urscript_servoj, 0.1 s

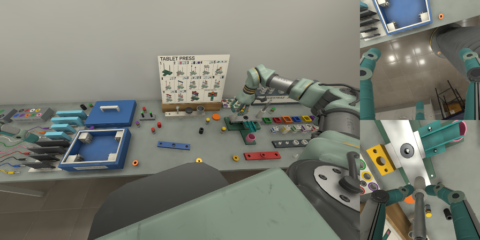R joints 71 70 -81 83 -125 97 50, 462 -517 145, 0 -1 -100, -41 91 0, 25, tips 0 -21 147, 17 10 147, -18 10 147. L joints 132 67 -96 122 -111 138 -83, 329 329 451, 0 0 -100, 0 -100 0, 142, tips 0 82 147, 71 -41 147, -71 -41 147. Torso joints 472. Base. Camera 97 -24 681, 59 -20 -78, -31 -95 0
servoj([1.2387, 1.2217, -1.4122, 1.4571, -2.1832, 1.6881, 0.8712]) # right
rq_move(211) # right
set_thumb([0.000, -0.021, 0.147]) # right
set_index([0.017, 0.010, 0.147]) # right
set_middle([-0.018, 0.010, 0.147]) # right
servoj([2.2967, 1.1648, -1.6780, 2.1318, -1.9314, 2.4062, -1.4434]) # left
rq_move(0) # left
set_thumb([0.000, 0.082, 0.147]) # left
set_index([0.071, -0.041, 0.147]) # left
set_middle([-0.071, -0.041, 0.147]) # left
set_torso([0.472])
set_base([0.000, 0.000, 0.0000])

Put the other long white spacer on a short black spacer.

servoj([1.2609, 1.2268, -1.4137, 1.4642, -2.1893, 1.7158, 0.8554]) # right
rq_move(201) # right
set_thumb([0.000, -0.024, 0.147]) # right
set_index([0.019, 0.010, 0.147]) # right
set_middle([-0.021, 0.012, 0.147]) # right
